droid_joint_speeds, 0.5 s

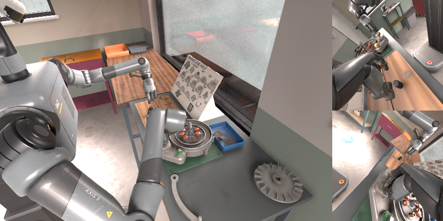R joints 32 44 -45 121 72 -71 -29, 437 -18 121, 0 -1 -100, -5 100 -1, 1, tips 15 38 123, 24 54 123, 6 58 125, -14 43 56. L joints 12 58 -5 94 95 -92 -77, 482 379 104, 0 1 -100, -1 100 1, 21, tips 17 -20 108, 26 -72 109, 6 -44 75, -13 -40 67. Torso joints 760. Base. Camera 286 -576 702, 24 78 -58, 93 -35 -8

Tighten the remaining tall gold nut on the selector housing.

[-0.14, 0.02, -0.01, 0.14, -0.37, 0.10, 0.48, 1.00, 0.000, 0.000, 0.000, 0.000, 0.000, 0.000, 0.000, 0.000, 0.000, 0.000, 0.000, 0.000, 0.00, 0.00, 0.00, 0.01, 0.00, 0.00, 0.01, 0.78, 0.000, 0.000, 0.000, 0.000, 0.000, 0.000, 0.000, 0.000, 0.000, 0.000, 0.000, 0.000, 0.000, 0.000, 0.000, 0.002]
